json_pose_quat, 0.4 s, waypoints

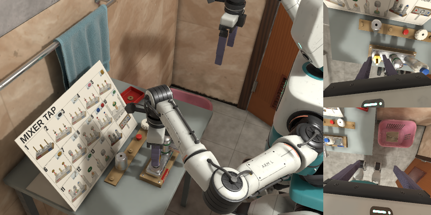R 389 -86 269, 0 0 -100, 0 -100 0, 128. L 444 353 99, 0 0 -100, 35 -94 0, 42. Camera 167 950 942, 30 -66 -69, -89 -45 4
{"right": {"position": [0.389, -0.086, 0.269], "rotation": [0.000, 1.000, 0.000, 0.000], "gripper": 0.128}, "left": {"position": [0.444, 0.353, 0.099], "rotation": [0.001, 0.984, 0.177, -0.002], "gripper": 0.042}}

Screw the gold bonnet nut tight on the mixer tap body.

{"left": {"rotation": [-0.001, 0.826, 0.563, 0.001]}}
